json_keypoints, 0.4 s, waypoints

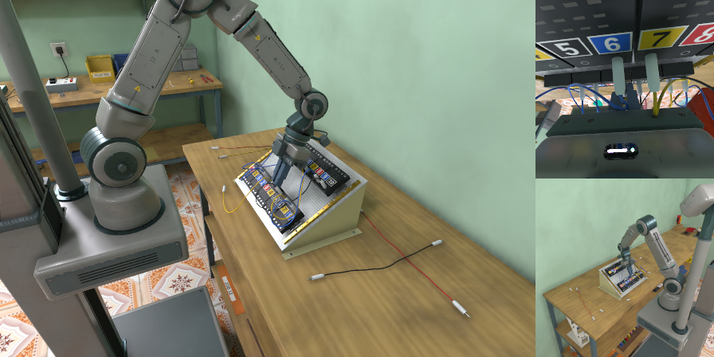R 433 -59 104, -39 -1 -92, 1 -100 0, 7. Base. Camera 124 -675 564, 35 76 -55, 91 -41 1
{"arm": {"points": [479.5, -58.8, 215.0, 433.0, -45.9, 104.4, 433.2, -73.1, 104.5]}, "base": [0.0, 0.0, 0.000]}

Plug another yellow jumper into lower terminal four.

{"arm": {"points": [481.7, -59.7, 215.3, 433.7, -41.6, 105.3, 434.0, -78.8, 105.3]}}
